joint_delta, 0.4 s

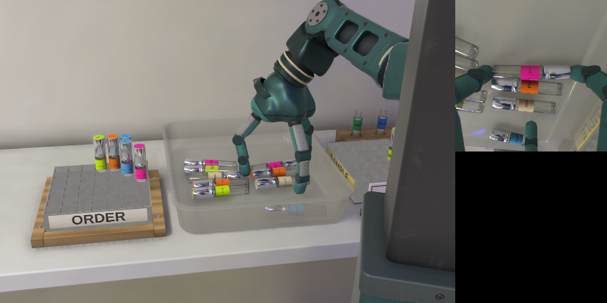R joints -33 3 92 35 -79 119, 325 233 22, -6 -5 -100, 7 -100 4, 103, tips 0 -60 153, 52 30 152, -52 30 153. Torso joints 812. Base. Camera -459 135 427, 88 21 -43, 24 -97 1

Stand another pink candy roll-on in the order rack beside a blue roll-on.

R501500502501498501478t500507500i490495500m508495500 B500500500
